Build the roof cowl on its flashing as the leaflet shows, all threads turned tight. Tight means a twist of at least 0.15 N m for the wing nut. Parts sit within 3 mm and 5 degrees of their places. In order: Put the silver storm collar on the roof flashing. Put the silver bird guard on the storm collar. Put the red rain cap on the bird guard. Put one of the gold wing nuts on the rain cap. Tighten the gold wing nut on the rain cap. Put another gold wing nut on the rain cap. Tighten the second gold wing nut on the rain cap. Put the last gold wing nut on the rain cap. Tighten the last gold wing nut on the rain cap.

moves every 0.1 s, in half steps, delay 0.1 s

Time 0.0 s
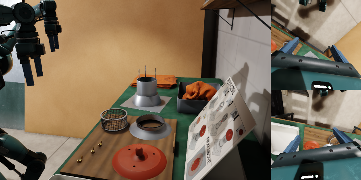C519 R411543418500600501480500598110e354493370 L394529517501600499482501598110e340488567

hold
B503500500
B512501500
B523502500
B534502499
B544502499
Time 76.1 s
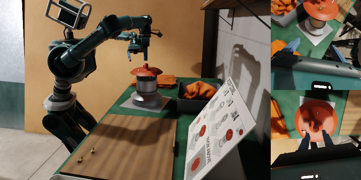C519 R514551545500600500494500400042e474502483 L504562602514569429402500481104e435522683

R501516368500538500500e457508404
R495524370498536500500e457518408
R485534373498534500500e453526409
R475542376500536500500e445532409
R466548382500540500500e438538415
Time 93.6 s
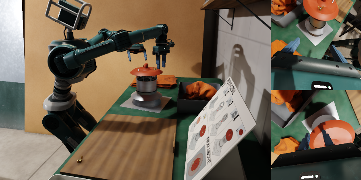C519 R537563542500600500433500426042e484519491 L505562602514569429402500481104e435522682

R475500483
R472500495
R465498516
R462498532
R474500537
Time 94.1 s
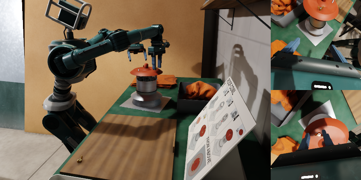C519 R529563541501600499433500426043e482518484 L505562602514569429402500481104e435522682

R492500532
R509500526
R519500525
R525500515
R528502503
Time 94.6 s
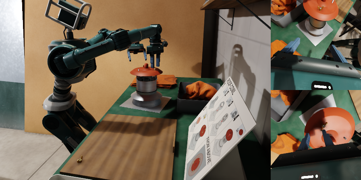C519 R530563549500600499433499426043e483518490 L504562602514569429402500481104e435522682

R535502484
R538502468
R526500465
R508500470
R492500472
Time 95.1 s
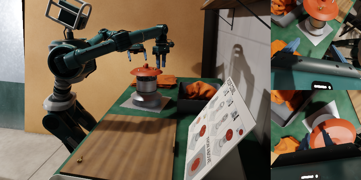C519 R537563543500600500433500426042e484520492 L505562602514569429402500481104e435522682

R481500475
R477500483
R472500495
R474500507
R477500513
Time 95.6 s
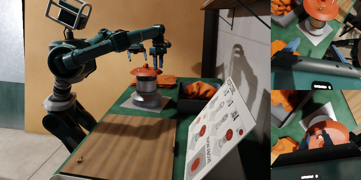C519 R532564539501600499433500426042e482519484 L505562602514569429402500481104e435522682

R480500505
R484498493
R492498492
hold
hold
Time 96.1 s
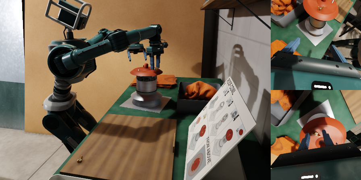C519 R528563539501600499433500426043e482518481 L504562602514569429402500481104e435522682

R500500500500500500470
hold
hold
hold
hold
R496500502
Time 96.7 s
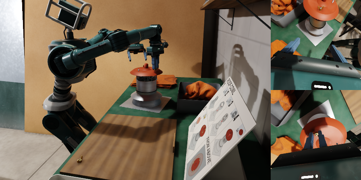C519 R528563539501600499433500426018e482518481 L505562602514569429402500481104e435522682

R496500502500504502500
R496500502500530502500
R496500502500556500500
R496500502500566500500
R496500502502564500500e496488502
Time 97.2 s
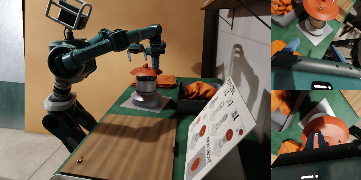C519 R528563539501600499419500442015e481518481 L505562602514569429402500481104e435522682

R496500504502542500500
R496500504500516502500
hold
hold
R500500500500500500500
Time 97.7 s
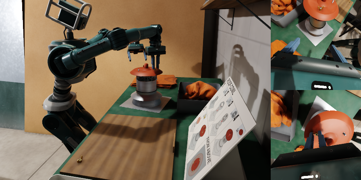C519 R528563538500600499405500469016e481516481 L505562602514569429402500481104e435522682

hold
hold
hold
R498500502500502500510
R498500502500502500508
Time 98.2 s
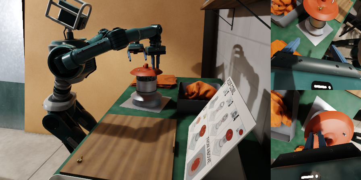C519 R528563538500600499405500468016e481516481 L504562602514569429402500481104e435522682

hold
hold
R502498500
R500492502
R498482502
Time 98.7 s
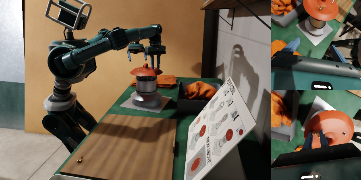C519 R528563539500600499405500469024e481516482 L504562602514569429402500481104e435522682

R492464494502500500500
R487450479502502502511
R471462448500508500500
R450488417500514500518
R439508397500516500500
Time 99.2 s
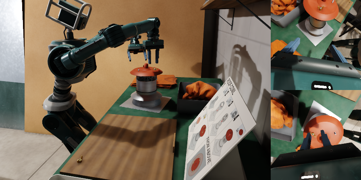C519 R523554531501600499404500473038e477512476 L505562602514569429402500481104e435522682

R436520390500516502500
R436530394500516502500
R436536394500516502500
R436540392500516502500
R436544392500516502500
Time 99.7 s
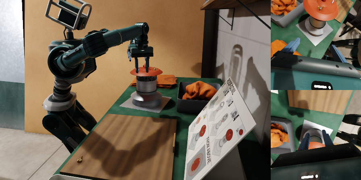C519 R506561501500600500401500488042e461518447 L504562602514569429402500481104e435522682

R438544395500516500500
R437544397500516500500
R435544396500514502500
R436544394500514502500
R438544395498516502500
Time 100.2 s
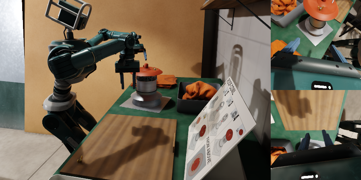C519 R488573472501600501400501503042e434534426 L504562602514569429402500481104e435522682

R438544395498516502500
R436544394500516502500e392564494
R436544394500516502500e400566505
R437544397498514502500e401548511
R437544397498514502500e405518517
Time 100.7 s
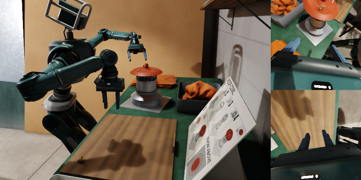C519 R471586444500600501402500518042e405552422 L504562602514569429402500481104e435522682

R438544393498516500500e411486519
R438542395498516500500e423478520
R439540399498514502500e443496519
R445538407500514500500e457504518
R454536423500512500500e469508514
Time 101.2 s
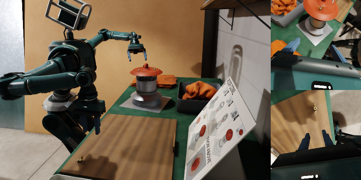C519 R456596418500600501405500531042e382552428 L504562602514569429402500481104e435522682

R465532442498510500500
R476534459
R482538471
R491534483
R498526496
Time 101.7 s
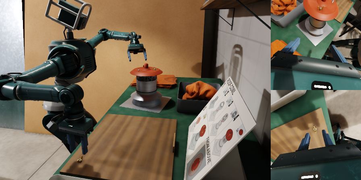C519 R447607403500600501407500538042e377553430 L504562602514569429402500481104e435522682

R500516502
hold
hold
R502500500500502500495
R502502498500500500500
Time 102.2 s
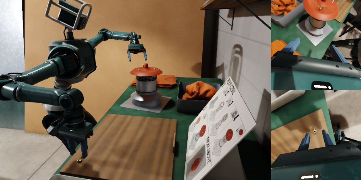C519 R446610402500600501407500538042e377553430 L504562602514569429402500481104e435522682

R502506496500498500494
R502508496
R502508496500498500490
R502508498
R500510500
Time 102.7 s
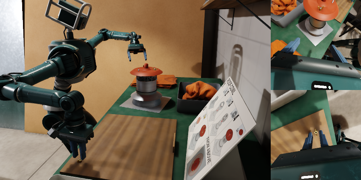C519 R447612401500600501407500537022e377553430 L504562602514569429402500481104e435522682

R500510500
R500510500e498508502
R500510500
R500510500
R500512500
